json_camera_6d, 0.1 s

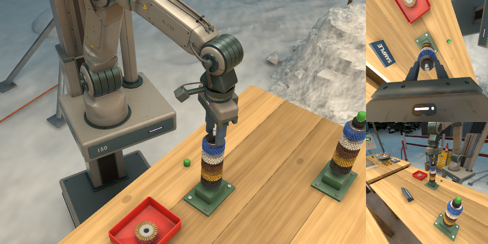R 78 29 916, 0 74 67, -39 -62 68, 40. Camera 869, 0 -75 -67
{"arm": {"position": [0.078, 0.029, 0.916], "rotation": [-0.919, 0.262, -0.295, -0.395, -0.617, 0.681], "gripper": 0.040}}

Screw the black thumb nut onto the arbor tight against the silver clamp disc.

{"arm": {"position": [0.077, 0.029, 0.915], "rotation": [-0.580, 0.543, -0.607, -0.814, -0.392, 0.428], "gripper": 0.040}}
